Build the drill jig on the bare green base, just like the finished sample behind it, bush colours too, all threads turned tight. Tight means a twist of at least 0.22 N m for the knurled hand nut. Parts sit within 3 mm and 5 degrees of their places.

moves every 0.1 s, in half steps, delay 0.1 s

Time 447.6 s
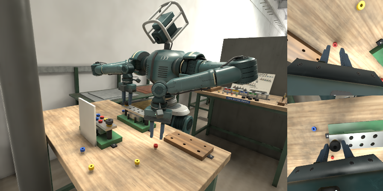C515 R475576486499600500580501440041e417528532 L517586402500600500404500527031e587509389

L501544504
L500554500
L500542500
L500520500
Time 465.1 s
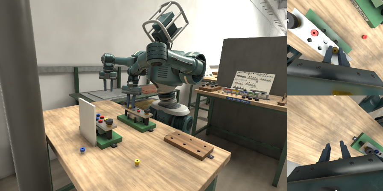C515 R441562510500600500600500498031e423513583 L481578472494598484404499527024e512499417

hold
hold
hold
L500486500
R499502496 L502474493500500500505
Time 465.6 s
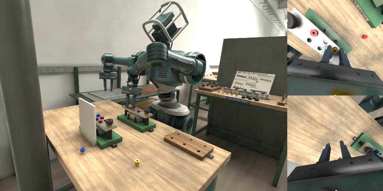C515 R441562510500600500600500498031e423513583 L481578472495599484404499527026e512499416

R502514476 L506472464
R507526453 L511480430504500499500
R511538430 L516492407e575490435
R512544419 L519502398506500498500e584496436
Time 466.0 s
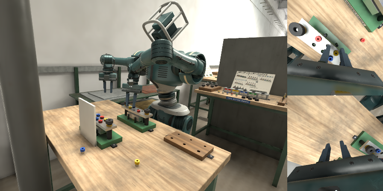C515 R441565506500600500600500498031e420513578 L482573465495599485404499527031e519496410

R513546417 L519506398
R513546417 L517508398504500499500
R515548416 L517508398505500496500
R513548417 L516508397
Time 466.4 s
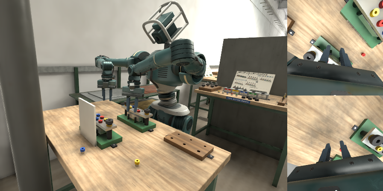C515 R444574488500600500600500498031e415517558 L486574444496599488404499527031e536497398

R511550418 L518508396504500499500
R509554425 L519508398504500499500
R508552446 L518508396506500498500
R505546471 L516510397
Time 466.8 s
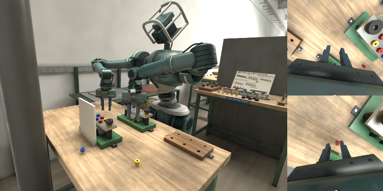C515 R446585471500600500600500498031e415523540 L490576422497600492404500527031e553500390

R500532489 L517508398504500499500e552506492
R499518496 L517508398504500499500
R499508498 L516506397504500499500
R500504500 L516508397504500499500
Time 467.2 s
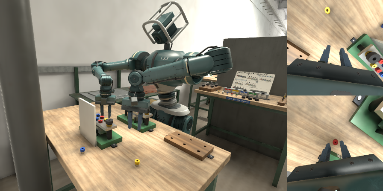C515 R446592467500600500600500498031e416527535 L493578400498600496404500528031e564502388

L517512398504500499500
L517518405503500497500
L513528428
L509536454502500499500
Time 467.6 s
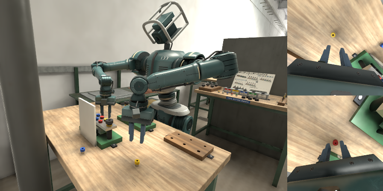C515 R446593467500600500600500498031e416527536 L496580379500600499404500528031e568506387

L503530480
L500516494
L498508501
hold
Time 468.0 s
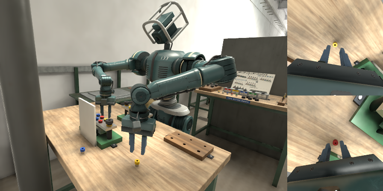C515 R446593467500600500600500498031e416527536 L498586373500600500404500528031e568509387

L500502500
hold
L500500500
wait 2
R502510499502500499500
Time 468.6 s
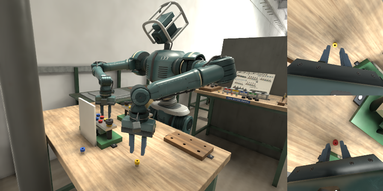C515 R446592467500600500600500498031e416527536 L497586373500600500404500528031e567510387

R502522499
R503524501
R501518502e502502495
R500510500
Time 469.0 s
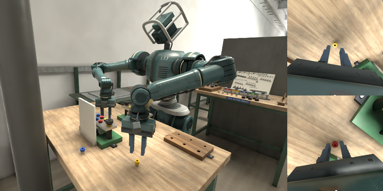C515 R447596467500600501600500498031e417529535 L497586373500600500404500528031e567510387

hold
hold
R500500500500500500469
hold
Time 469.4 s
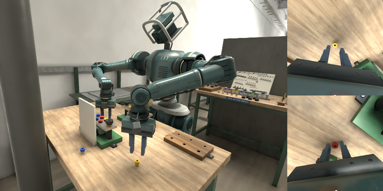C515 R447597467500600501600500498031e417529535 L498586373500600500404500527031e567509387

hold
hold
hold
hold
R503472501
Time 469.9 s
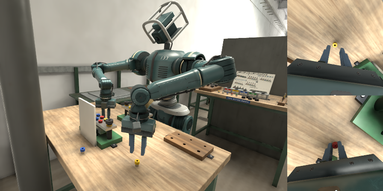C515 R447597467500600501600500498018e417529535 L497586373500600500404500527031e567509387

R507442502
R522420501
R541418502
R561426506
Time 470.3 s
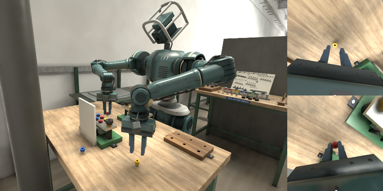C515 R450585468500600500600500498018e416524535 L497586373500600500404500528031e567509387

R577438507
R588452509
R593462510
R593468512e519480440
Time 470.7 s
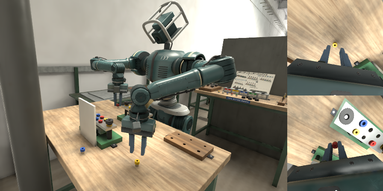C515 R466573469499600500600501498018e417519527 L497586373500600500404500527031e567509387

R595468511499500498500
R597476510
R593488510
R567512508
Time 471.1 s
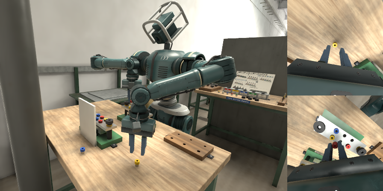C515 R486567471500600500600500498018e422516514 L498586373500600500404500527031e567509387

R537532504
R513532502
R504520501
R500508500
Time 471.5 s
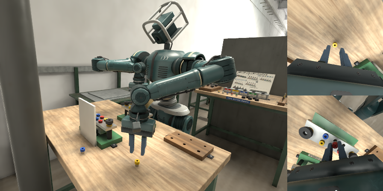C515 R493572472500600500600500498018e426518506 L497586373500600500404500528031e567509387

R500504500
hold
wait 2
R500508500
R501516502502500499500
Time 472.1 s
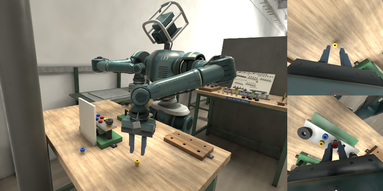C515 R493573472500600500600500498018e426519506 L497586373500600500404500527031e567509387

R501516502
R500514500
R500518500
R500520500
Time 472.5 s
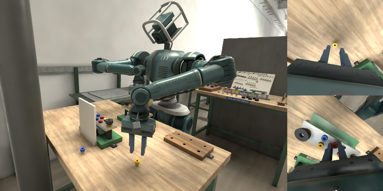C515 R493576472500600501600500498018e426521506 L498586373500600500404500527031e567509387

R500514500
hold
hold
R500504500500500500510
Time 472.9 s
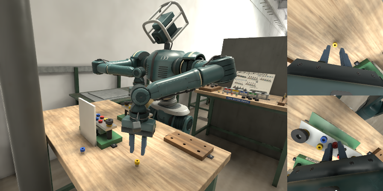C515 R493578472500600501600500498018e427522506 L498586373500600500404500527031e567509387

R500504500500500500508
R500504500
hold
hold
hold
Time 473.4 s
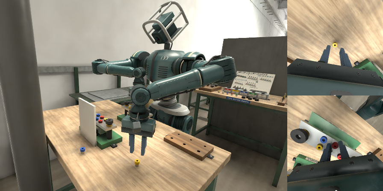C515 R493579472500600500600500498026e427522506 L498586373500600500404500527031e567509387

L501512502
L501526504
L501544504
L499552503
L500540500
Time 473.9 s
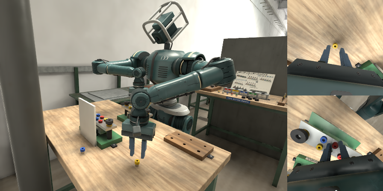C515 R493579472500600500600500498026e427522506 L498591373500600500404500527031e567512387

L500520500
L500506500498500501500
hold
hold
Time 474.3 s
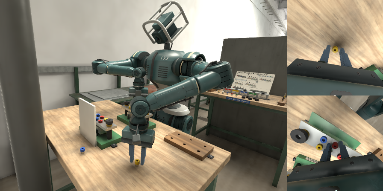C515 R493579472500600500600500498026e427522506 L498597373500600500404500528031e566514387

L499500498500500500469
hold
hold
hold
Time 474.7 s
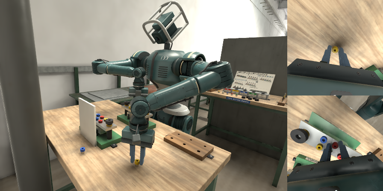C515 R493579472500600500600500498026e427522506 L498597373500600499404500528020e566514387

hold
hold
R498486501 L496472512e503480501
R494468502 L492444526
R477452514 L487428547
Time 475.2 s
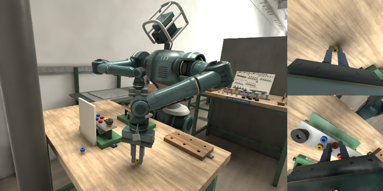C515 R493578472500600501600500498026e427522506 L497595374500600500404500528018e566513387

R458448530 L484432567
R438460545 L483440584
R426474554 L488448593
R419484558 L497460599
